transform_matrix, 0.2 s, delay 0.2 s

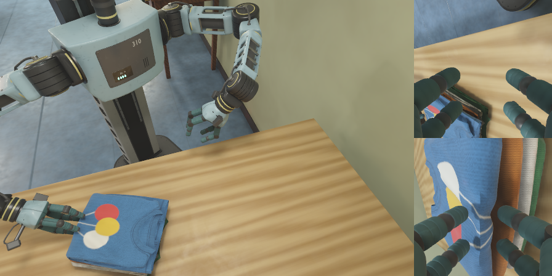R 376 -419 890, 62 54 -57, -44 -37 -82, 26, tips 19 -21 131, 19 21 131, -19 21 131, -19 -21 131. L 424 15 970, -35 -48 -81, 58 56 -59, 41, tips 18 29 131, 19 -29 131, -19 -28 131, -19 29 131. Base. Camera 779 -300 1567, -42 43 -80, 71 71 1
right matrix: 0.653 -0.437 0.618 0.376 -0.757 -0.373 0.536 -0.419 -0.003 -0.818 -0.575 0.890; gripper: 0.026; thumb: 0.019 -0.021 0.131; index: 0.019 0.021 0.131; middle: -0.019 0.021 0.131; ring: -0.019 -0.021 0.131
left matrix: -0.735 0.581 -0.350 0.424 0.674 0.563 -0.479 0.015 -0.081 -0.588 -0.805 0.970; gripper: 0.041; thumb: 0.018 0.029 0.131; index: 0.019 -0.029 0.131; middle: -0.019 -0.028 0.131; ring: -0.019 0.029 0.131
base: 0.000 0.000 0.000

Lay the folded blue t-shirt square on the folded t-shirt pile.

right matrix: 0.653 -0.443 0.614 0.368 -0.757 -0.378 0.533 -0.426 -0.004 -0.813 -0.582 0.896; gripper: 0.032; thumb: 0.019 -0.024 0.131; index: 0.019 0.024 0.131; middle: -0.019 0.024 0.131; ring: -0.019 -0.023 0.131
left matrix: -0.735 0.581 -0.350 0.424 0.674 0.562 -0.480 0.015 -0.082 -0.588 -0.805 0.970; thumb: 0.018 0.028 0.131; middle: -0.019 -0.029 0.131
